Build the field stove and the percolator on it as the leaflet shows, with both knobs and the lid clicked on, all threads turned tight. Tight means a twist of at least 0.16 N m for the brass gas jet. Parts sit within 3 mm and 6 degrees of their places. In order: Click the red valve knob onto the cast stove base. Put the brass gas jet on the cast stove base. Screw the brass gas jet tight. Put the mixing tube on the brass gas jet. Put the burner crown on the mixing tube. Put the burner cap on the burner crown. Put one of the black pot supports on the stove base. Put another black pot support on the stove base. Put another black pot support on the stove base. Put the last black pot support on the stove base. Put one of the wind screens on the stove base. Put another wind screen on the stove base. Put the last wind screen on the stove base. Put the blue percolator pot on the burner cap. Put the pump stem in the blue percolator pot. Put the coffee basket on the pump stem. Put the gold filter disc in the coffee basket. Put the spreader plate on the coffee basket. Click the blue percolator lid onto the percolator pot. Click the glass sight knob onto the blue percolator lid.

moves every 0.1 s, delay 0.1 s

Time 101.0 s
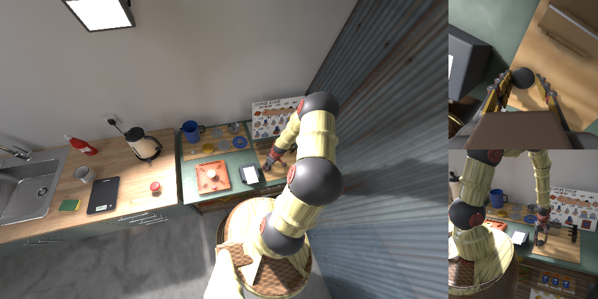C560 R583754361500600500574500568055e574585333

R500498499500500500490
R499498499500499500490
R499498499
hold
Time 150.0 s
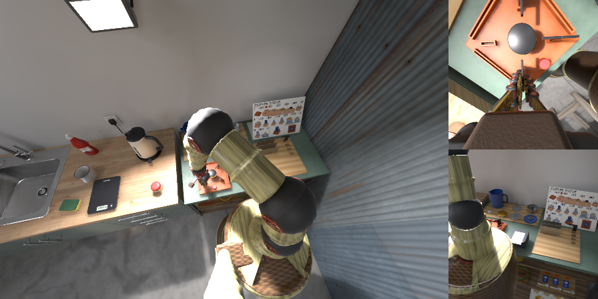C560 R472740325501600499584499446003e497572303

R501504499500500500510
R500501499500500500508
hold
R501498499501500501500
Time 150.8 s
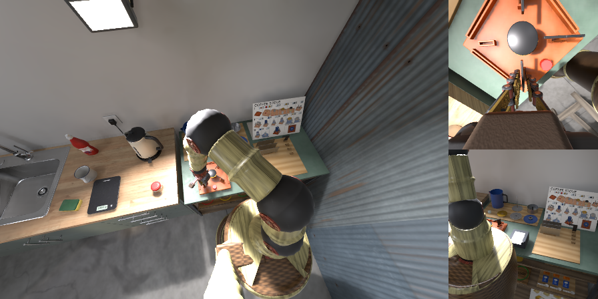C560 R472742325500600500584499446014e496574304

R501480499
R502469500
R504463502500500500506
R513465506500502500500
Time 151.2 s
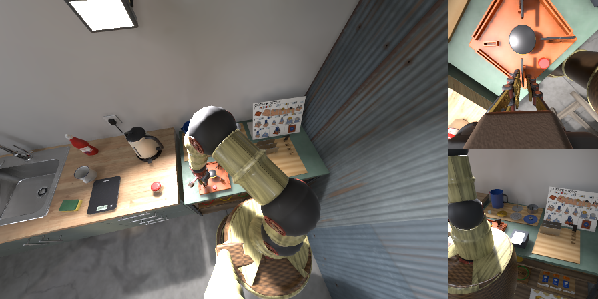C560 R473735325500600500584500446014e500568300

R523472512500503500500
R533480520499504499500
R542488525499506499500
R547495527500507499500
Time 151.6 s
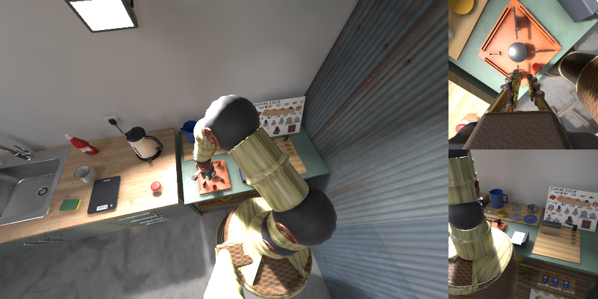C560 R481723331500600500582500443020e510559300

R549500527501507499500
R549502527501506499500
R548503527500506499500
R548503528500507499500
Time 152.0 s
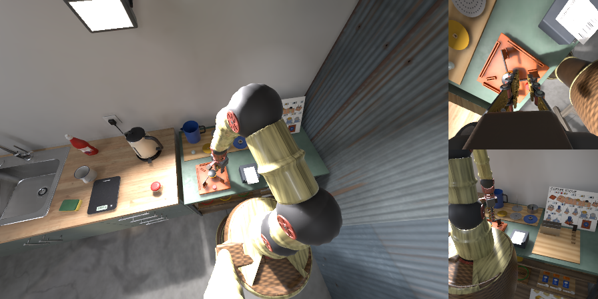C560 R500722343500600499576500435020e521558306

R549503528501507499500
R549503527501506499500
R549503527501506499500
R549503527501507499500
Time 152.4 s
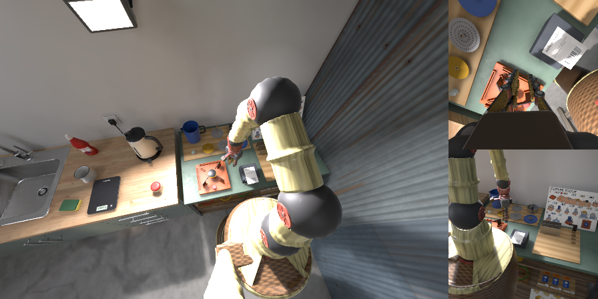C560 R520724355499600499569500428020e533560314

R548503527501507499500
R548503528501507498500
R548503528501506498500
R549503528500506499500
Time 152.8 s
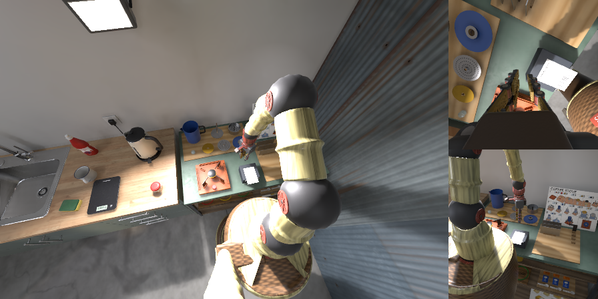C560 R539726367499600499561500421020e544564320

R549503527500507499500
R549503527501507499500
R548503527501506499500
R548503527500506499500
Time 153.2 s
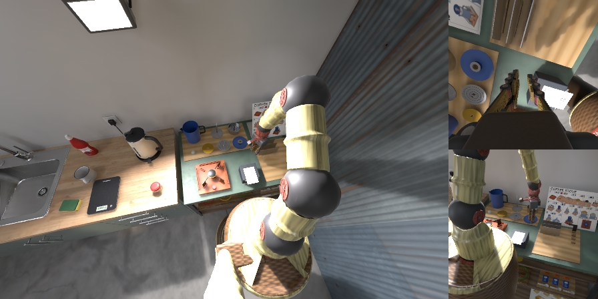C560 R562727381499600499552500415020e559570328

R548503528501507499500
R547504527501507499500
R547503527501507499500
R547503527501506499500
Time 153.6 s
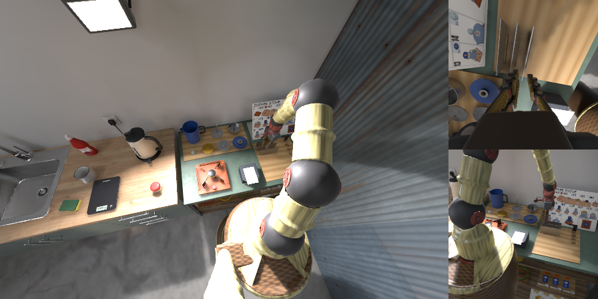C560 R579729392499600499545500411020e567575332

R546502527501506499500
R546503526500507499500
R546502527500507499500
R546502526501506499500
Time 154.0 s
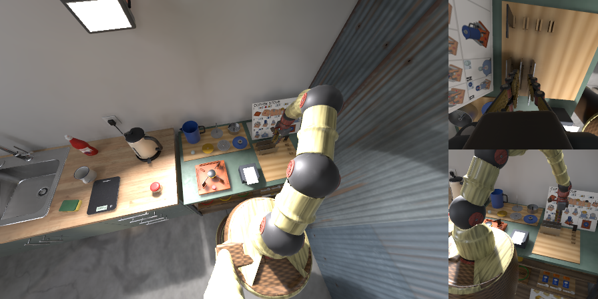C560 R599731404499600499536500407020e578584338

R545502526501506499500
R541502524501506499500
R537502522501506499500
R528500516501504499500
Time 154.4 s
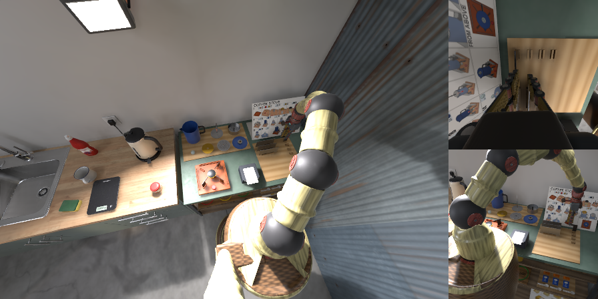C560 R618733416499600499527499404020e587596342

R518499510501503499500
R508498504
hold
hold
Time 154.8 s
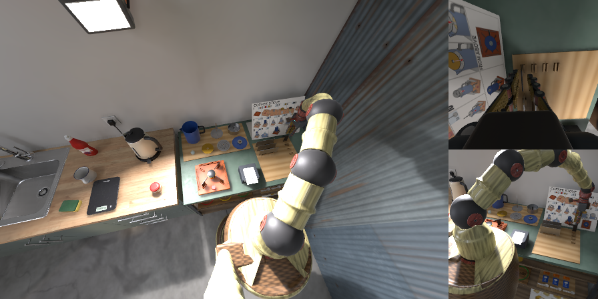C560 R627733421499600499522500402020e591602344

hold
hold
R499499499
R498499499
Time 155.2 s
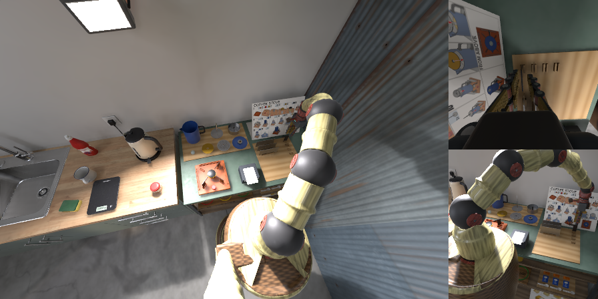C560 R627733421500600500522500402020e592602344

hold
hold
hold
R498507499
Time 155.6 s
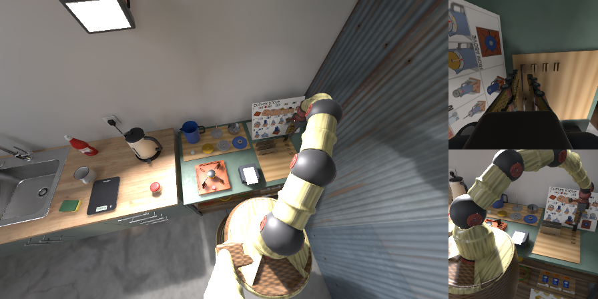C560 R627734421500600500522500402020e592602344

R498517500
R498525500
R499525500
R499520498
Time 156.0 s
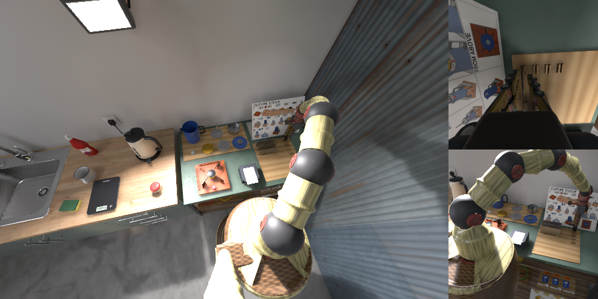C560 R626740422500600500522500402020e592607346

R499513498
R499504499
R499500498
hold
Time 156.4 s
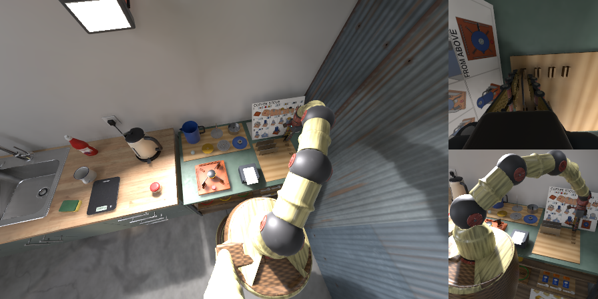C560 R626748421500600499522500402020e592612347

R499498499500500500480
hold
R499498499
hold
